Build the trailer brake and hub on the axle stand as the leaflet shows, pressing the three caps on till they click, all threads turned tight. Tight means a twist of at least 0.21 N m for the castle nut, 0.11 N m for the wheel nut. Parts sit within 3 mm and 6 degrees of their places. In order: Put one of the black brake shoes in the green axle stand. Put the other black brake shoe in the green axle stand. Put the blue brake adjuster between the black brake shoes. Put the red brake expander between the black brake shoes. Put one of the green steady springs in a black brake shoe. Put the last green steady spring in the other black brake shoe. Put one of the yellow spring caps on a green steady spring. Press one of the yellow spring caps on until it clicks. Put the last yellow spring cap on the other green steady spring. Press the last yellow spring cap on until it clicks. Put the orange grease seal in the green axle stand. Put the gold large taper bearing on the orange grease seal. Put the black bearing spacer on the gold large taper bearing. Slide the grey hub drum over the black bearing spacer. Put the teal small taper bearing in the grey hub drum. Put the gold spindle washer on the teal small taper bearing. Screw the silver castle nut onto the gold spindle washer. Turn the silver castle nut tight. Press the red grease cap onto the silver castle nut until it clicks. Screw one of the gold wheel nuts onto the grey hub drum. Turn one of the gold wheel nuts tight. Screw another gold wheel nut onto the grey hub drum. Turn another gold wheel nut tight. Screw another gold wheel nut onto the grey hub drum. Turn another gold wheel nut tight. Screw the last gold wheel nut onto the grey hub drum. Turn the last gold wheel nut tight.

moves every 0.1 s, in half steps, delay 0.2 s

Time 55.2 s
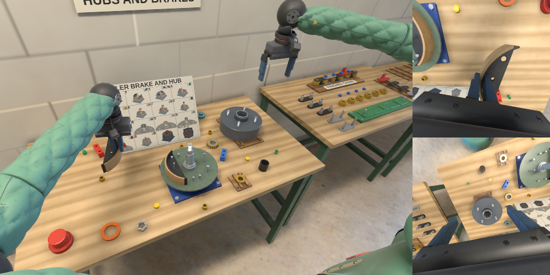C541 R569595450500600500408500462110e692559420 L434646400500600500402500481009e420593275

L610450518500490500500e521460554
L610454518500490500500e522460556
L610458518500490500500e524462561
L612464517500490500500e527462562
L615468518500490500500e530460565
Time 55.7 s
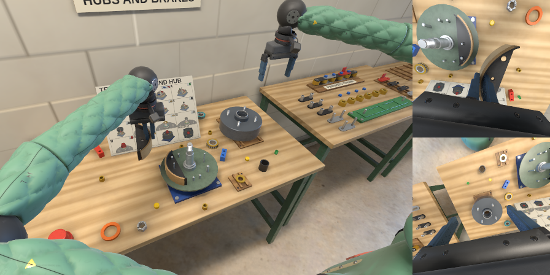C541 R569595450500600500408500462110e691559420 L463635405500600500404500472009e425582285

L616476517500490500500e534462568
L615484518500492500500e534466570
L616500517500492500500e536472574
L610518518500492500500e536478574
L598546516500492500500e532492575
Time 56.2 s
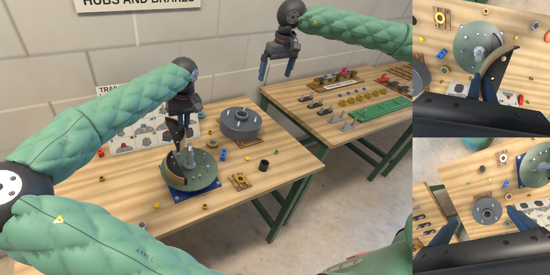C541 R569596450500600500408500462110e691559420 L492630410500600500407500464009e434572300

L575570511500492500500e522508567
L549582507502492499500e511522556
L527580502502494499500e503528542
L511568500e502528534
L504546498
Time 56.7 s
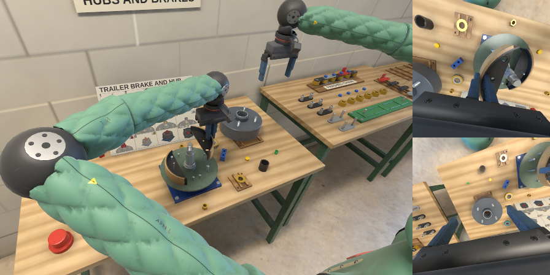C541 R570596450500600500408500462110e691559420 L513646414500600500410500457009e438573313

L501526497
L501508497
hold
hold
hold
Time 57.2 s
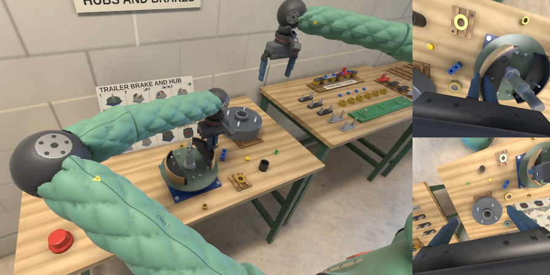C541 R570596450500600500408500462110e691559420 L514656413500600500410500456009e438576315

hold
L499496498
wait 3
L502496499
L499498498
L499502498
L499506498
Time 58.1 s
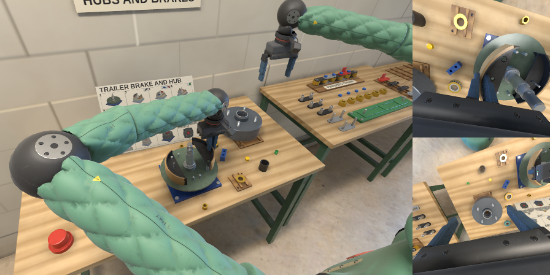C541 R569596450500600500408500462110e691559420 L513657413500600500410500457009e437576315

L502506499
L501506497
L503506497
L501508497
L502508499
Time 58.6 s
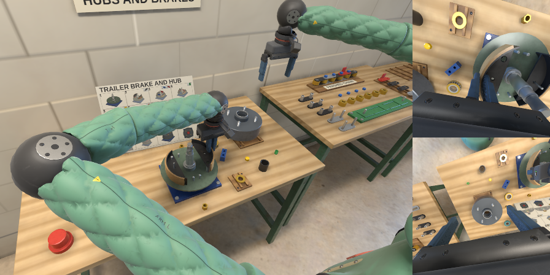C541 R569596450500600500408500462110e691559420 L513659413500600500410500456009e437577315

L502506499
L501506497
L501506497
L501506497
L502506499
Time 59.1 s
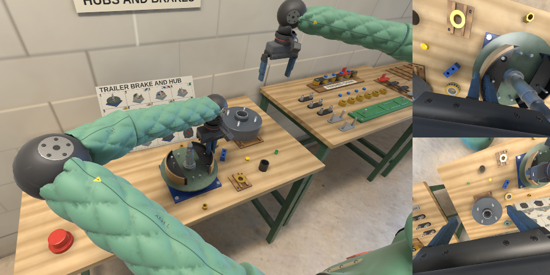C541 R569596450500600500408500462110e691559420 L513663413500600500410500457009e437579316

L502506499e507504517
L501506497
L501504497
L501504497
L502504499
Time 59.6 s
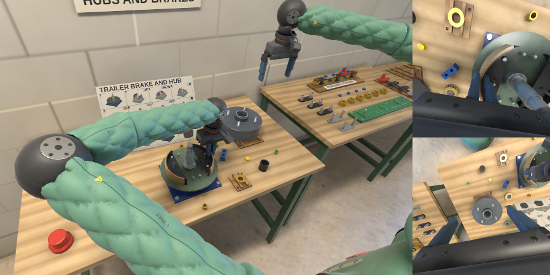C541 R570596450500600500408500462110e691559420 L513665413500600500410501457009e437580317

hold
L501498497498500501500
hold
hold
L502496499500500500500
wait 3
L501498497500500500510
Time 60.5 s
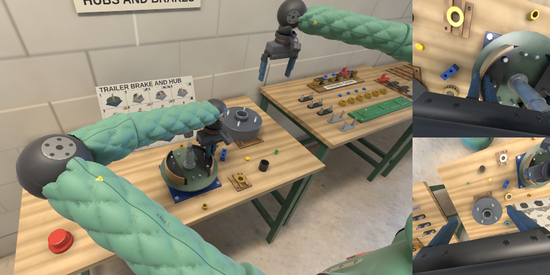C541 R569596450500600500408500462110e691559420 L513666414500600500410500456009e437580317

L501498497500500500506
hold
hold
R498504496500502500460 L502492499
R488522492500504500460 L502484499
R475546487500508500460 L501472497
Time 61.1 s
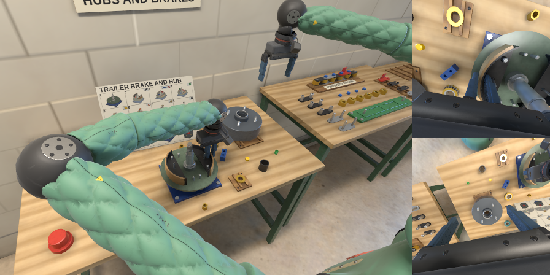C541 R569596450500600500407500462110e691559420 L513666413500600500410500456015e437580317

R462570482500514500460e463518520 L501460497
R454588479500520500460e455520522 L491444499497508499523
R449596476501522502476e449524524 L466430502493528499500
R449596476501524502500e446526526 L439430505489546496500
R448598475500526500500e441526525 L414442507488556497500
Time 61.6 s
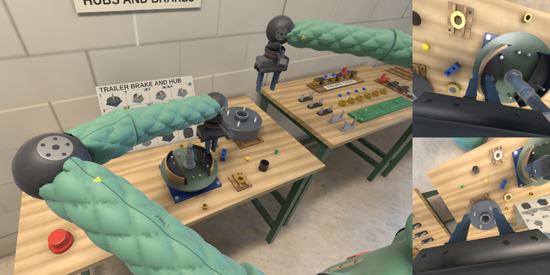C541 R560613446501600499404501474038e683562423 L511657413500600499408500461016e436577314

R449600476500526500500e439530524 L399462508486558497500
R449600476501526502500e436532523 L395474510485560500500
R449600476501526502500e433532522 L397480509486564502500
R451598477501526502500e431532521 L402484510485564504500
R454596479501526502500e431538521 L404488509485564506500
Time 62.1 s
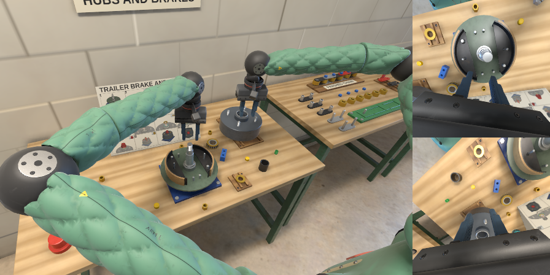C541 R544643440501600500400501500038e669568428 L484645416498599485402501518038e432582309

R456598480501524502500e428542520 L406490510486564508500
R458596479500522500500e430544519 L406492510489562509500
R462586482500518500500e435542517 L407494512490562511500
R470574487501514502500e445540515 L403496511490564513500
R486548493501510502500 L408498513491564515500
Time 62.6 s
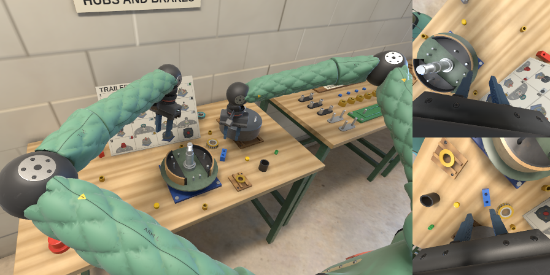C541 R532669434501600500402501521038e653575432 L458643419481596479427501568038e432584309

R496528495 L408498513494562516500e498508501
R500510496 L409500515494564516500e496508495
R501502497 L407502516496564517500e491514489
L406506519498564516500e487520484
L404510520501564517500e483524477
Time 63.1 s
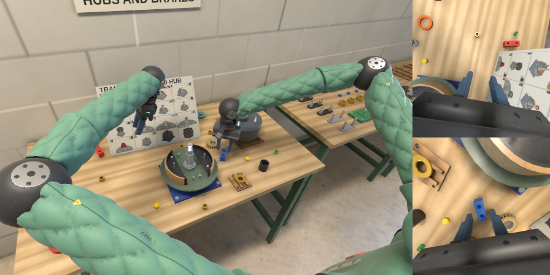C541 R530677433500600500403500525038e649578433 L435644423462592487470501595038e429585305

L407514521503564516500e482528473
L405518521503566518500e479532467
L405524523505566517500
L408534524507564517500
L412548523508562514500
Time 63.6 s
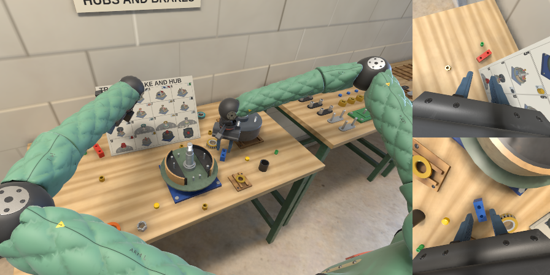C541 R529677433500600500403500525038e649579433 L409648428450585514528501596038e424592293

L424556520510558513500
L448562516511550510500e484548478
L472558512509540507500
L490542507506528504500
L499528503503516503500
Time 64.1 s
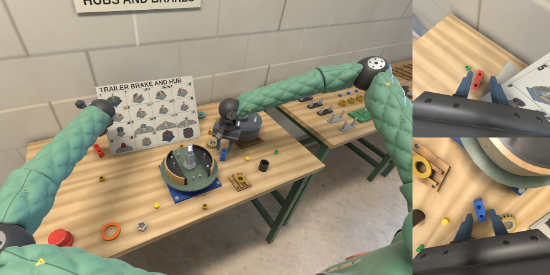C541 R529677433500600500403500525038e650579433 L390663434456578543570500571038e418604283

L503510501
L504502500503502501500
hold
hold
hold
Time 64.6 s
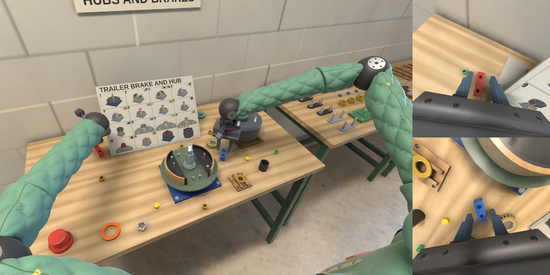C541 R529677433500600500403500525038e649579433 L389669434459576550577500563038e418607281

hold
hold
R506494498 L504494498
hold
hold
L504496498
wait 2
R503506501
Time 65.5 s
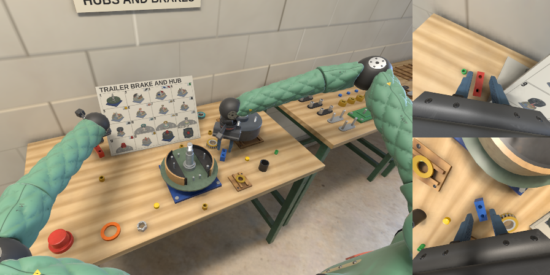C541 R530677433500600500403500525038e650578433 L389669434459576550577500563038e418607281

R503518503
R503528501
R504530500
R504524498
R504514498
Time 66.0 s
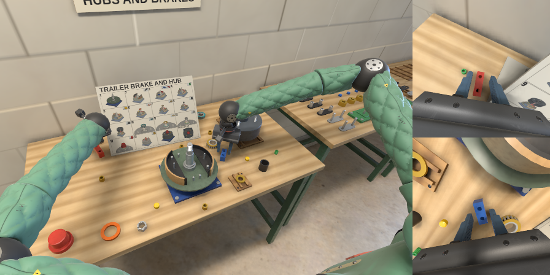C541 R530682434500600500403500525038e649581434 L389669434459576550577500563038e418607281

R502506499
hold
hold
R502498499500500500462
hold
hold
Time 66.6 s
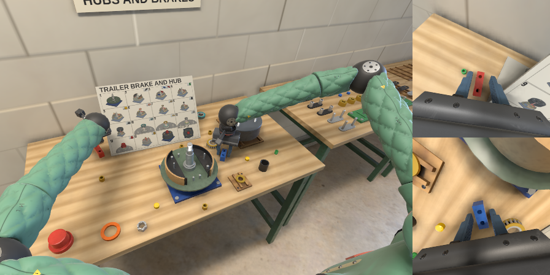C541 R530685434500600500403500525038e649583435 L389669434459576550577500563038e418607281

hold
R504494498
R504480498500502500500e490498498
R501458497500504500500e493488494
R496428491500514500500e493472488
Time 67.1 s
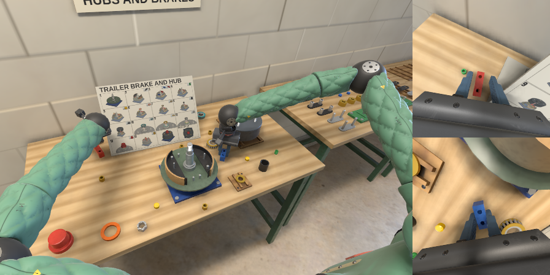C541 R530684434500600500403500525022e649582434 L389669434459576550577500563038e418607281

R493406483500524500500e490462482
R482400469500532500500e479454476
R471410454500536500500e467454473
R463426440500536500500e452456470
R457442431500536500500e444462470
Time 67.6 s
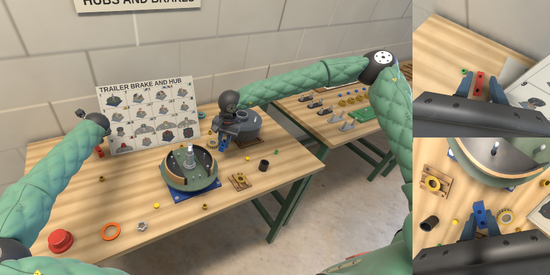C541 R526663428500600500411500546022e647569428 L389669434459576550577500563038e418607281

R454456424500538500500e437468470
R451466421501538502500e432470468
R450478419501536502500e427476466
R448484415500538500500e421480464
R448496414500536500500e416484462
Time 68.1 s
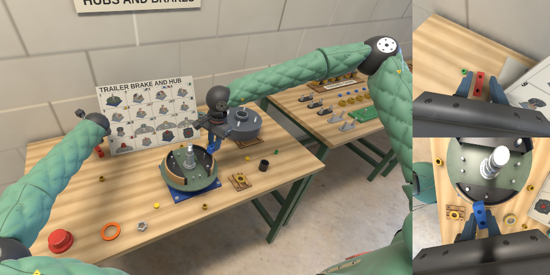C541 R513653408500600500432500574022e633557418 L389669434459576550577500563038e418607281

R445508413498534501500e412490462
R457528429498528501500
R475544456501520502500
R491544480
R499534492
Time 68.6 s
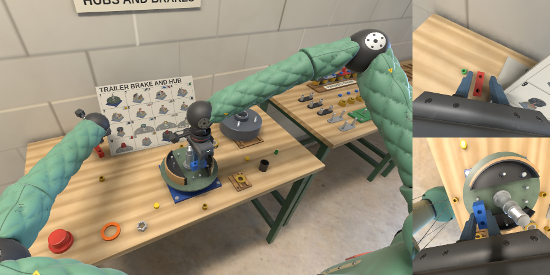C541 R500658389501600500455500589022e616553409 L389669434459576550577500563038e418607281

R502516499
R504506498500500500500
R504498498
hold
hold
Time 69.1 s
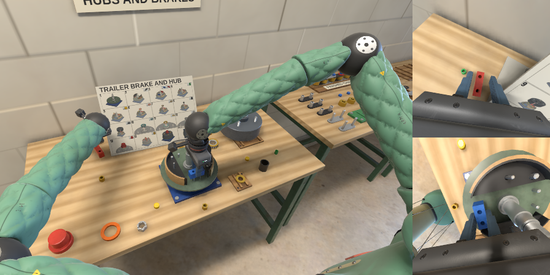C541 R500664388500600500456500590022e613555410 L389669434459576550577500563038e418607281

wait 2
R504498498
R504500498
R504504500
R503506501
R502506499
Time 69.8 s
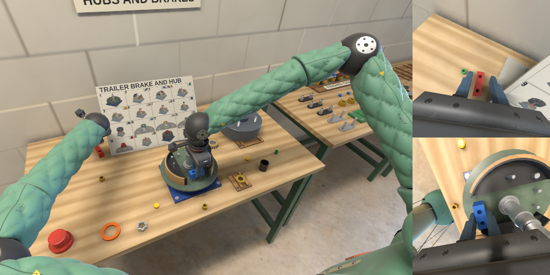C541 R500664388500600500456500590022e613555410 L389669434459576550577500563038e418607281

R501506497
R502508499
R502506499
R502506499
R502506499
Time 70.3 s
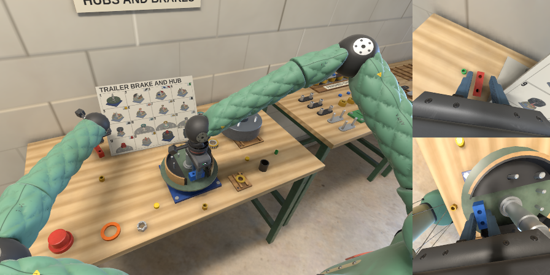C541 R500667389500600500456500590022e612557411 L389669434459576550577500563038e418607281

R502506499
R502506499
hold
hold
R502498499500498500510 L504514500
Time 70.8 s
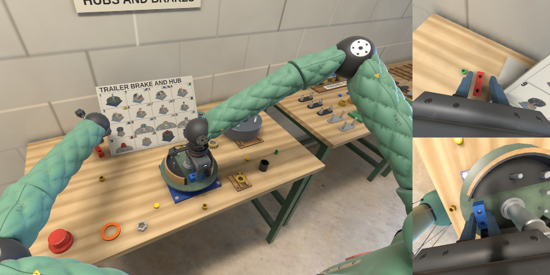C541 R500670389500600500456500590022e612558411 L389669434459576550577500563038e418607281

R502498499500498500507 L507534501
L506552499
L504554500500500500500e501518528
L504542498
R504496498 L504524498
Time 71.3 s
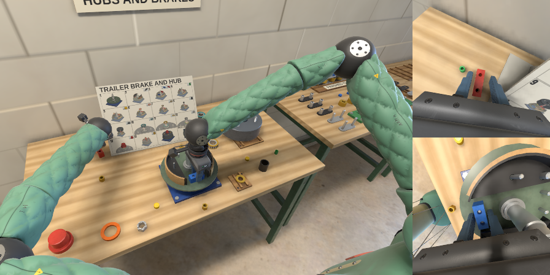C541 R500670389500600500455500590029e612558411 L389678435459576550577500563038e417610283

R504488498 L503508497
R504474498e495500498 L502500499500500500462
R504458498
R507448501501500502503 L504496498
R536452517500498500500
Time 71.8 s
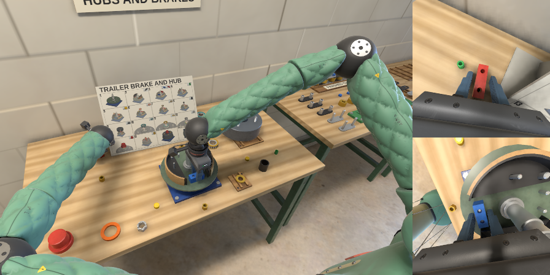C541 R500667389500600500455500589029e613555410 L389683435459577550577500563028e417611284

R570462535500496500500
R590478548500494500500e579502531
R594494551500492500500e579506531
R596502552500490500500e581514532
R593506549500490500500e579518531 L501494497
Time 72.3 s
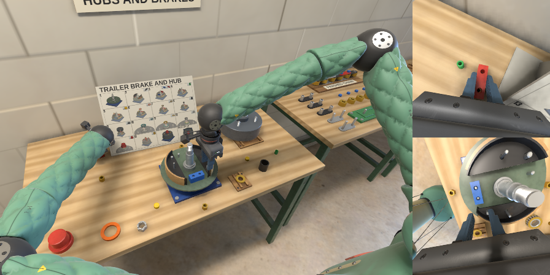C541 R517658398500600500452500587032e633552415 L390683435459577550577500563021e417611284

R596508550499492498500e581520531 L501480497
R596510550499492498500e582522528 L502460499
R596510550500490500500e582526524 L504434498
R596512552500490500500e583528521 L506412498501498502500
R596512550500490500500 L515396496500486500500
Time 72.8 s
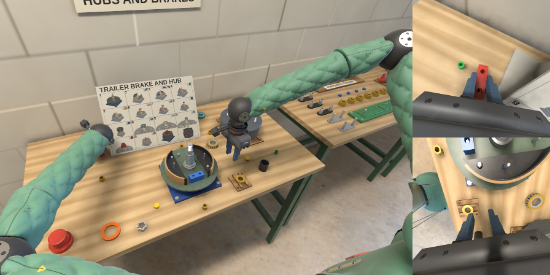C541 R539661410500600500445500584032e658555420 L389679435459577550577500563021e417609282

R593514549502490499500 L530394494500474500500
R594516551502490499500e577532513 L557406491500466500500e514456533
R594518551499492498500e577532508 L579422486500462500500e517452540
R593518549500492500500e577536506 L593442484498462501500e520458546
R594520551500492500500e582546508 L601458481498460501500e521464554
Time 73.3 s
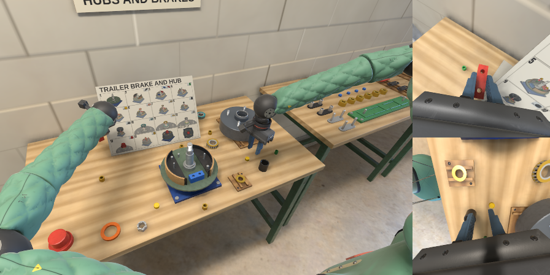C541 R564665424500600500437500578032e683561423 L398655433451577541564500577021e420598284

R593522549500492500500e590572516 L603472482500458500500e522466562
R590528546502492499500e584576514 L601480483500458500500e524470566
R579532542502492499500e566558507 L601488483500460500500e528472571
R563528534e551556507 L601490481500460500500
R539522520500496500500e533556512 L598494480498460501500
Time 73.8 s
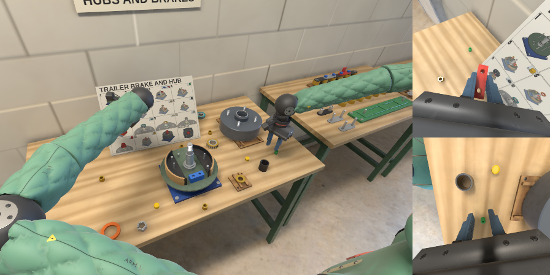C541 R587672437500600500432500573032e708575423 L423646428439577521532500595021e425589296

R524520509e516546513 L601498481498458501500
R511512504e500528511 L605502481500458500500
R504504500 L607504480500460500500
L609508479500460500500e541492585
L613514480500460500500e557466587
